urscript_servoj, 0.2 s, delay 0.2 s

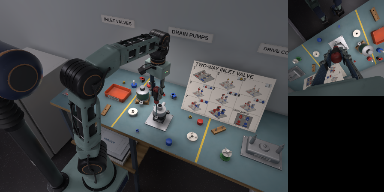R joints 56 3 43 97 -1 81 2, 414 -99 250, 0 1 -100, 26 96 1, 31. Torso joints 298. Base. Camera -224 -368 868, 65 35 -68, 45 -89 -2
servoj([0.9731, 0.0468, 0.7429, 1.6937, -0.0236, 1.4197, 0.0387])
rq_move(199)
set_torso([0.298])
set_base([0.000, 0.000, 0.0000])

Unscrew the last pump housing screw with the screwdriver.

servoj([0.9151, 0.0436, 0.6865, 1.6956, -0.0179, 1.4113, 0.8755])
rq_move(255)
set_base([0.000, 0.000, 0.0001])
